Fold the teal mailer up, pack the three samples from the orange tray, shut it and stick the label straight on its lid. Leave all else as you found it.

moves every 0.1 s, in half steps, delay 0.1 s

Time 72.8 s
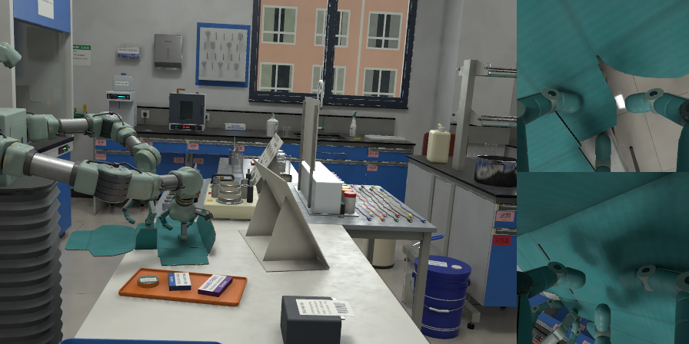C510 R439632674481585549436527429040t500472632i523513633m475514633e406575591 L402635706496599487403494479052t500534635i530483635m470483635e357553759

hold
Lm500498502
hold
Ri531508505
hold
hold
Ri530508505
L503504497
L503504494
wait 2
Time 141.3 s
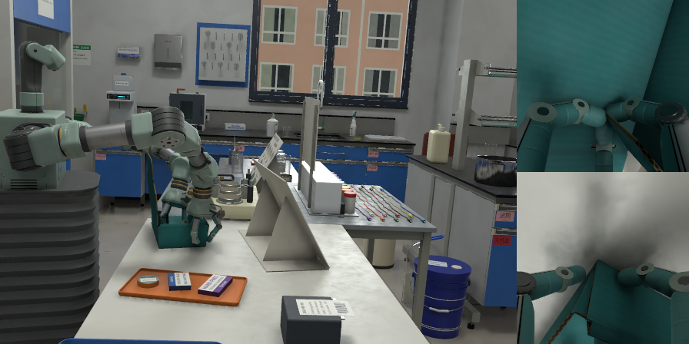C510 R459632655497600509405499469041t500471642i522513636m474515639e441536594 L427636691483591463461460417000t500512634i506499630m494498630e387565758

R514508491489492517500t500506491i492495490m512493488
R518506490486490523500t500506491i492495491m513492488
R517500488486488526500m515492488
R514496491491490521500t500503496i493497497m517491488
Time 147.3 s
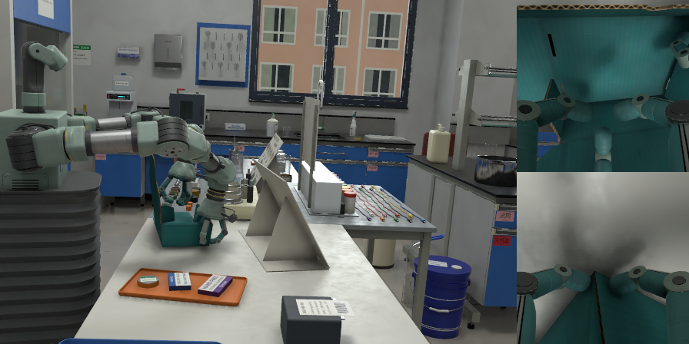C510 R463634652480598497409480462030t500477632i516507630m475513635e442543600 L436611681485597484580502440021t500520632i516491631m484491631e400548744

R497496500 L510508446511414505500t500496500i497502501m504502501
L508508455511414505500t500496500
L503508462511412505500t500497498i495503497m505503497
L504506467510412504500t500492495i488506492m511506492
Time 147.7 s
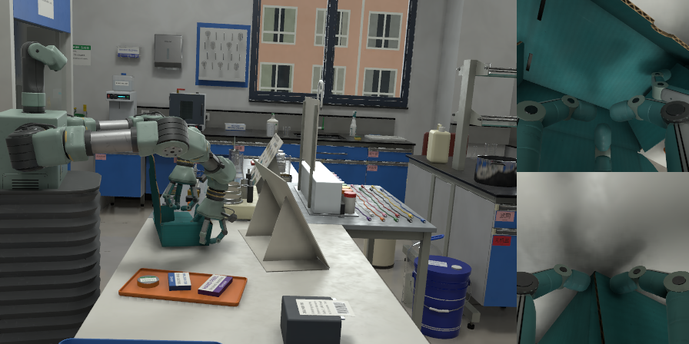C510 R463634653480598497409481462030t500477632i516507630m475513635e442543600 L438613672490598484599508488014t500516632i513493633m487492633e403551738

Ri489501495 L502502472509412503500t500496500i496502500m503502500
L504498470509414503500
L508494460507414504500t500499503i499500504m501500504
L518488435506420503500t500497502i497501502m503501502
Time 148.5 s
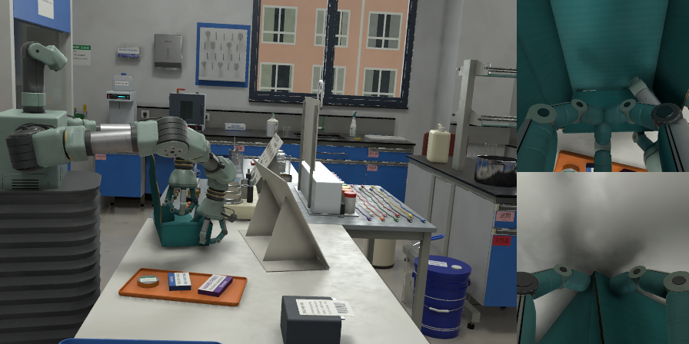C510 R463634653480598497409481462030t500477632i516507630m475513635e442543600 L444612655499599487571510570000t500508633i507496634m493496634e410554723

L505494469t500497498i495503496m505503496
hold
hold
hold
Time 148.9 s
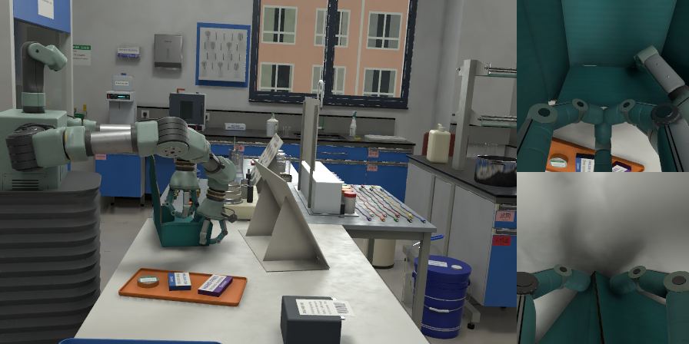C510 R463634653480598497409481462030t500477632i516507630m475513635e442543600 L446612646499599488566510574000t500508633i506497634m493496633e413553715

hold
hold
hold
L499498501
hold
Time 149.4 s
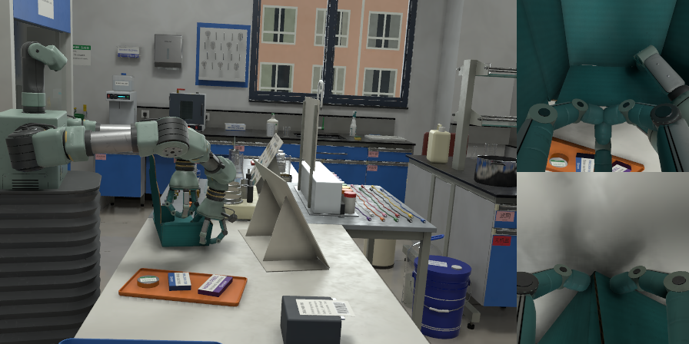C510 R463634653480598497409481462030t500477632i516507630m475513635e442543600 L446612646500599487566510574000t500508633i507497634m493496633e413553716

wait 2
L494514500
L493528499t500498498i495502497
L493528499
L497514500
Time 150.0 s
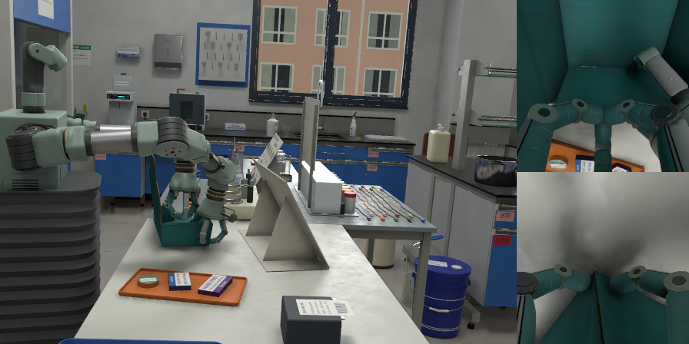C510 R463634653480598497409481462030t500477632i516507630m475513635e442543600 L446615646499599487566510574000t500508633i506497634m493496633e413556716

hold
hold
hold
L497502500
L497508500
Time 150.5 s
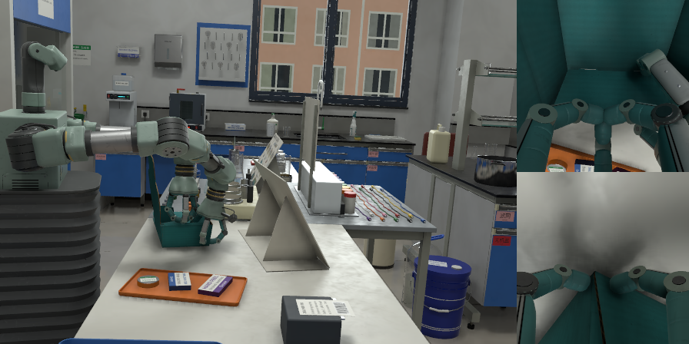C510 R463634653480598497409481462030t500477632i516507630m475513635e442543600 L446616646500599487566510574000t500508633i507497634m493496633e413556716

L497512500
L497516500
L497516500
L496520502i496502497
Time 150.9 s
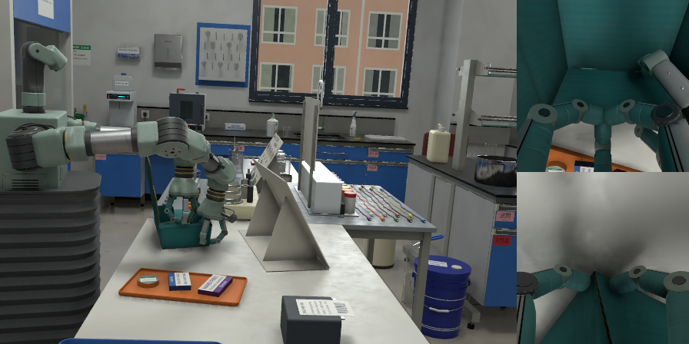C510 R463634653480598497409481462030t500477633i516508630m475512635e442543600 L446617646500599487567510574000t500508632i506497633m494497632e413557716

Rt500504499i487500493m520491486 L496526502m504502498
Rt500505498i485500491m521490484 L494530503
Rt500506498i484499490m522490483 L494530503i497501499m504502499
Lt500499501
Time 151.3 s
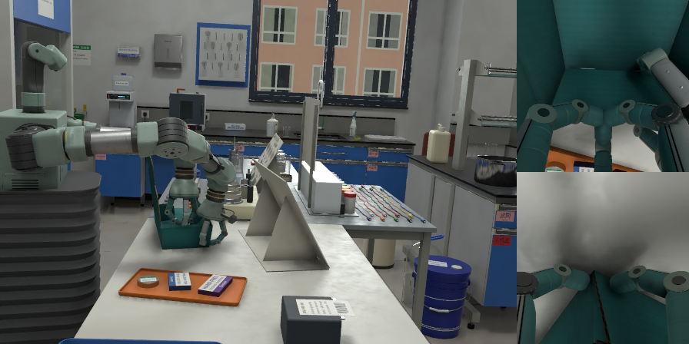C510 R463635652480598497409481462030t500476633i516507631m475512635e442544600 L446618646501599487567509574000t500507631i506497631m493497631e413558716

L493526504503500503500
Rm522491483
Lt500500501
Li497501500
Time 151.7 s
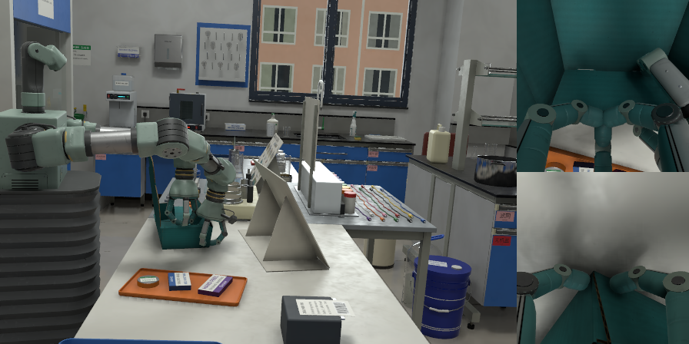C510 R463635652481598497409481462028t500476633i516507631m477510634e442544601 L446618646501599487567509574000t500507630i506496631m493496630e413558716

Ri484498490 L492528506
L492532506
L492536506
L492536506i498500500
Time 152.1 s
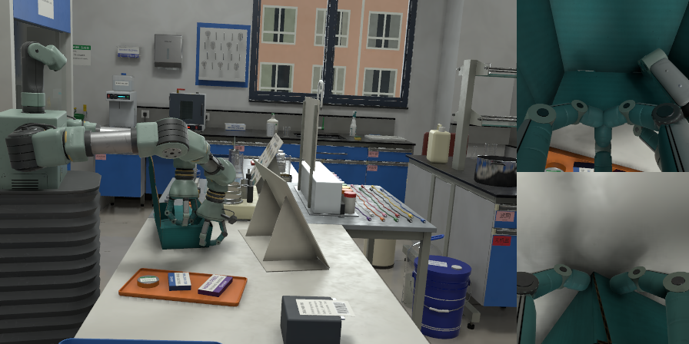C510 R463635652481598497409481462026t500477633i516508630m479508634e442544601 L446619646501599487567509574000t500507630i506496631m493496630e413558716

L492536506
Ri485497490m519495483 Lt500501502
Lm504503501
Ri486497490 L492536506
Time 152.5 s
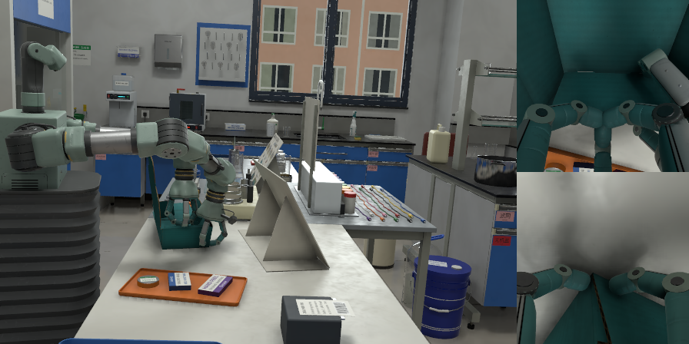C510 R463635652481598497409481462025t500477633i515507630m480507634e442544601 L446619645501599487567509574000t500507629i506496630m493496629e413559716

L490538507
hold
L492540509i498500501
hold
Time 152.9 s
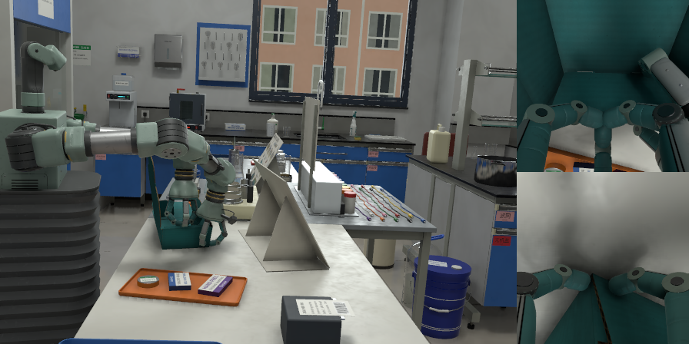C510 R463635652481598497409481462025t500477633i514507630m480508634e442544601 L446619645502599486567509574000t500507629i506496629m492496629e413559715

hold
Ri486496489m519495482
hold
Lm505503502
Rt500510493i490495494m516495488
hold
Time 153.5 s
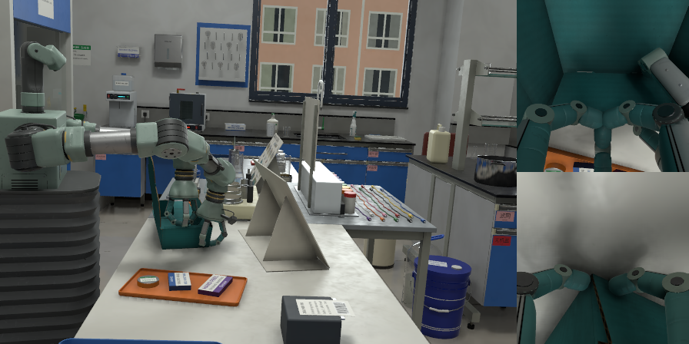C510 R462635652481598497409481462024t500477633i514507629m480508634e442544601 L446619645502599486567509574000t500507628i506496629m492496629e413559715

Lt500502503
hold
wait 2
R494488506 Li498500502
R493490507t500508495i491496495m514496489
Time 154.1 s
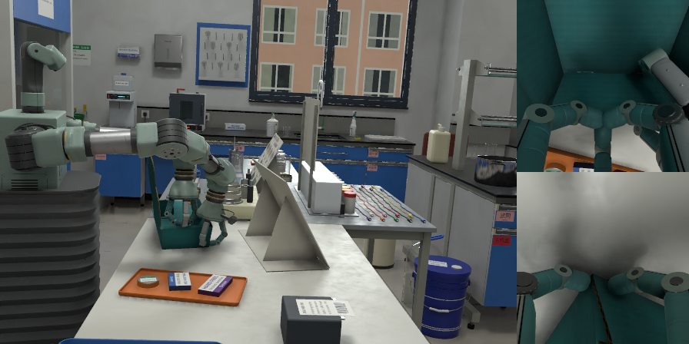C510 R462635652480598497409481462024t500477633i514507630m481508634e442544601 L446619645502599486567509573000t500507628i506496629m492496629e413559715

R492492509t500507495i492497495m512496490
Rt500506496i493498496m511497491
Rm510497491
Rt500506496i493499497m509498492
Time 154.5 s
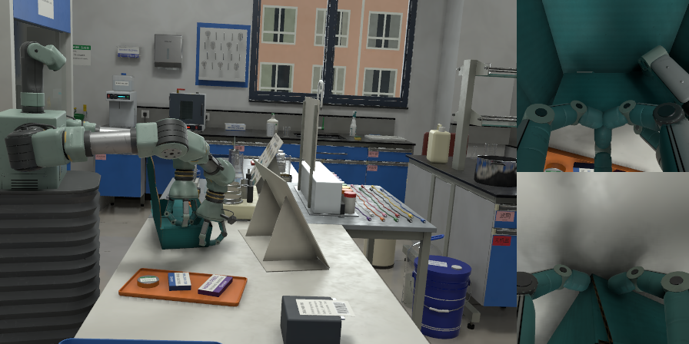C510 R462635653481598497409481462024t500477632i515506630m481508634e442544601 L446619645502599486567509574000t500507628i506496629m492496629e413559715

Rt500505496
Rt500505497i494499497
Rm509498493
Ri494500497
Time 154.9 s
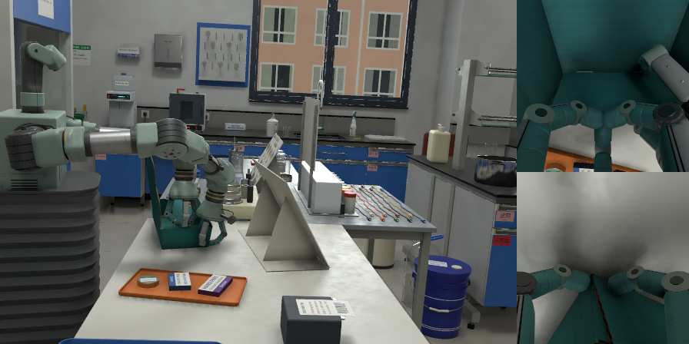C510 R462635653480598497409481462024t500477632i515506630m481508634e442544601 L446619645502599486567509574000t500507628i506496629m492496629e413559715

hold
Li499499502
hold
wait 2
Rm508498493 L492540509
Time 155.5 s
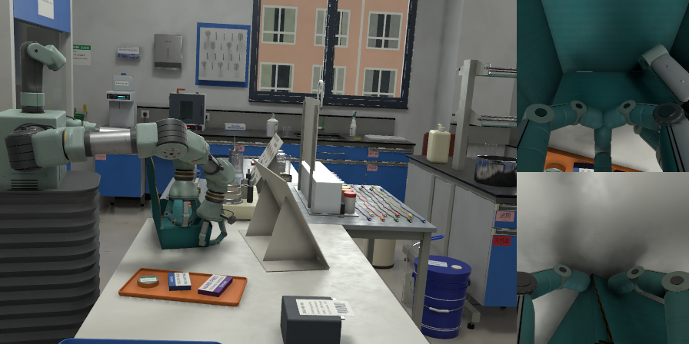C510 R462635653480598497409481462024t500477632i515506630m481508634e442544601 L446619645502599486567509574000t500507628i506496629m492496628e413559715

hold
hold
Rt500504498i493500497 L492540509
hold
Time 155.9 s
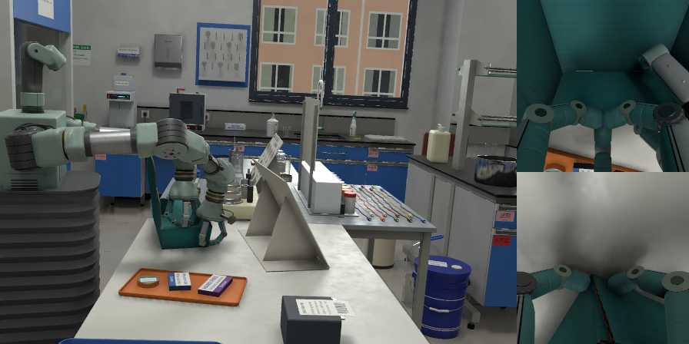C510 R462635653480598497409481462025t500477632i515506630m480508634e442544601 L446619645502599486567509574000t500507628i506496629m493496628e413559715

L492540509
hold
hold
hold
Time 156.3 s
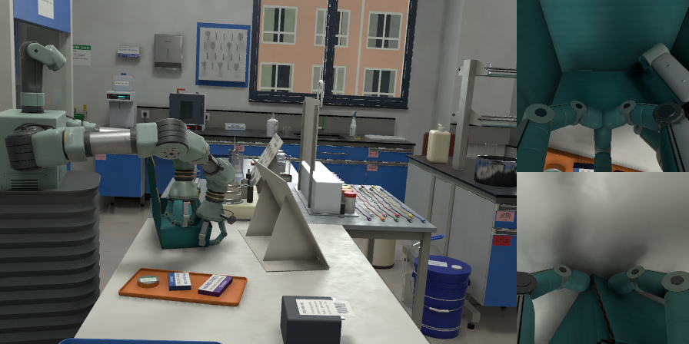C510 R462635653480598497409481462025t500477632i515506630m480508634e442544601 L446620645502599486567509574000t500507628i506496629m492496628e413559715

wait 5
Rt500508496i488498493m515495488
Rt500513493i482495488m521492483
Rt500513492i482495487m521492482
Rt500516492i479493486m524490481 L492540509
hold
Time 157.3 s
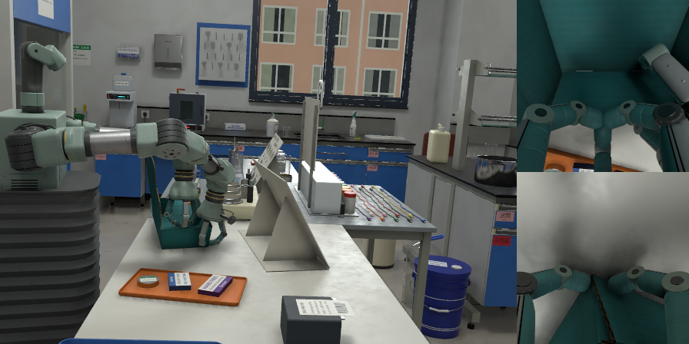C510 R462635653481598497409481462024t500477632i515507630m480508634e442544601 L446620645502599486567509574000t500507628i506496629m493496628e413559715

hold
Rt500516491m524489479
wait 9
L492542509
hold
L492540509
Ri478493484
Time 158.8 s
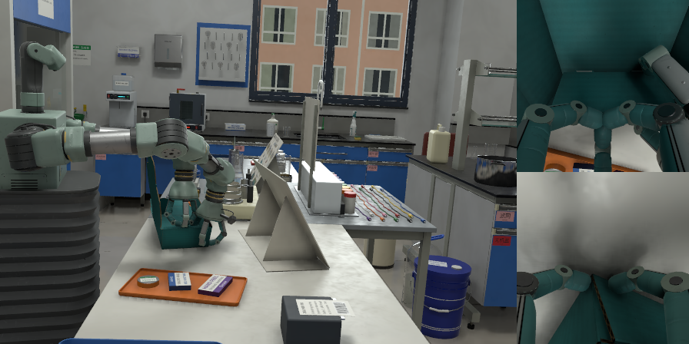C510 R462635653481598498409481462024t500478633i515507630m481508635e442544601 L446620645502599486567509574000t500507628i506496629m493496628e413559716

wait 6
Rt500514492i480494486m522490480
Rt500511495i483496490m519492484
Rt500509496i485498492m517494487
Rt500508497i487499493m515495488
Rt500507497i488500494m514495489
Rt500506498i489500495m513496490
Rt500505498m512496490
Ri490501496m511497491
Rt500504498
Ri491501496
hold
hold
hold
Ri491501497
Rt500504499
Rm510497492
hold
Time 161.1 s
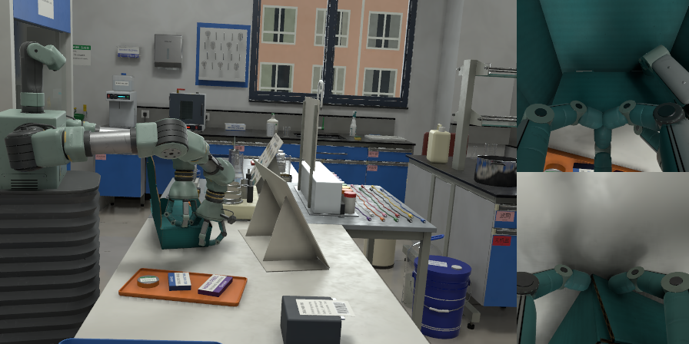C510 R462635653481598497409481462024t500477633i515507631m480508635e442544601 L446620645502599486567509574000t500507628i506496629m492496628e413559716

hold
L492542509
hold
L492540509
hold
hold
Li498500502
hold
hold
hold
hold
hold
hold
hold
hold
hold
hold
hold
hold
hold
hold
hold
hold
hold
hold
Ri492501496m511498491
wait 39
L492532511
Rt500508496i486498492m516496487 L490524516
Rt500514493i481494487m523493481 L490516516
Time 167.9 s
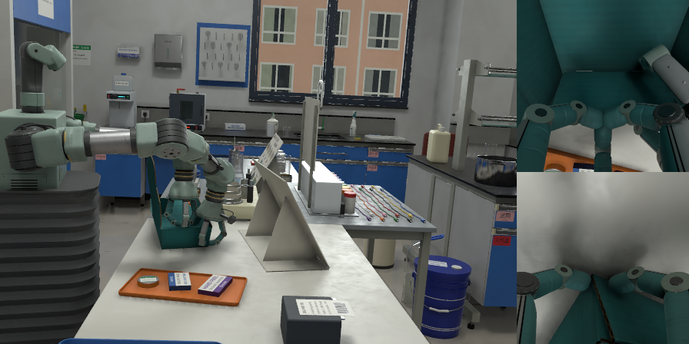C510 R462635653481598498409481462024t500477633i515507631m480508635e442544601 L446620645502599487567509574000t500508628i506496629m493496628e413559716

Rt500515491i479493485m525491478 L492508514m505503502
L493502510
Ri480492485 L494496506
Rm521489478
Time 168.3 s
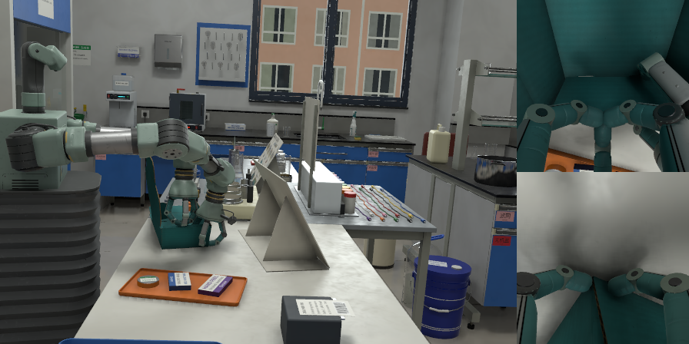C510 R462636653481598497409481462020t500479632i512507629m484509635e442544601 L446618647500599487567509574000t500508630i506496631m494496630e412558717

Ri482492486 Lt500500501
Li497500499
Lt500499500
hold
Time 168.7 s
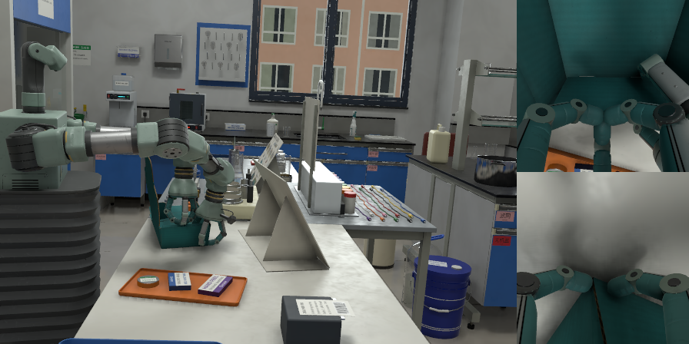C510 R462635654481598498409482462020t500479632i512507630m484509635e442544601 L445618647500599488567509574000t500509631i507496632m495496631e413557717

Lt500499500i498499499
Lm502503500
Rm520488478 Lt500496498i494502496m505504497
Lt500490494i486507489m512509490
Lt500485489i479511481m518512483
Lm519512483
Lt500486490
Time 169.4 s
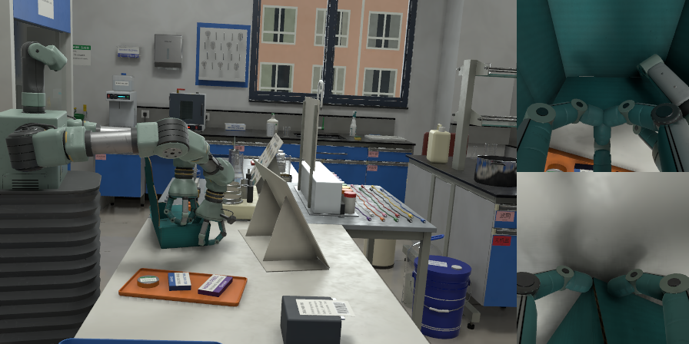C510 R462635653481598498409482462020t500479632i512507630m484509635e442544601 L445618647500599488567509574000t500507631i506497631m495496631e413557717

R497492500496500502500 L497504503i480511482
R497492500493500502500t500513493m520487478 L497504506
R496492502492500500500 L496504507i479511482
R496492502490502499500e498508523 L496506507t500485489
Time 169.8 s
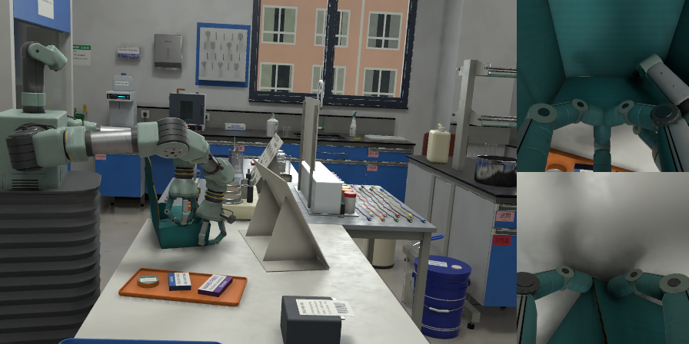C510 R462635653482598496409481462020t500479632i512507630m484509635e441543602 L445618648500599488567509574000t500506631i506497631m495496631e412557717

R496492502490502499500e498510520 L496506507
R496492502492502500500e500518520 L496506507i479511481m519512482
R496492502493500502500i483491486m520486477
hold
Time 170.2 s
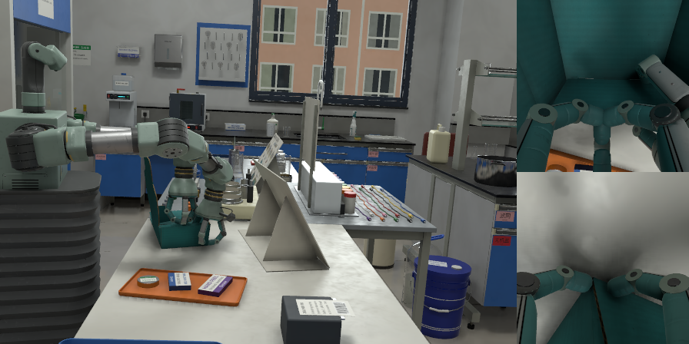C510 R462635654484598491409482464020t500479632i512507630m484509635e441544604 L445618649500599488567509574000t500506631i506497632m495496631e412557718

hold
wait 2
L497510500
Rm519485477 L497516500
L497520500
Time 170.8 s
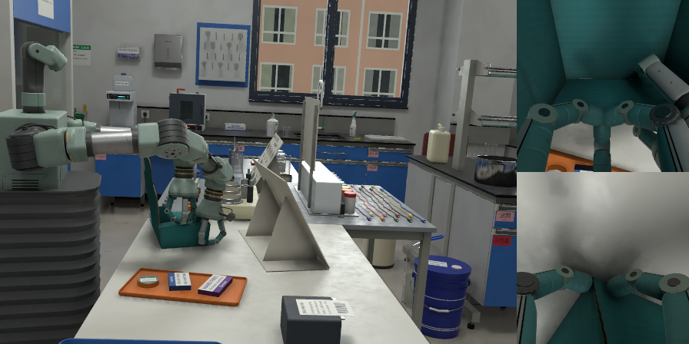C510 R462635654484598490409481463020t500479632i512507630m484509635e441545604 L445618649500599487567509574000t500506631i506497632m495496631e412557718

L496522502t500486489
L496524502
hold
L493524502
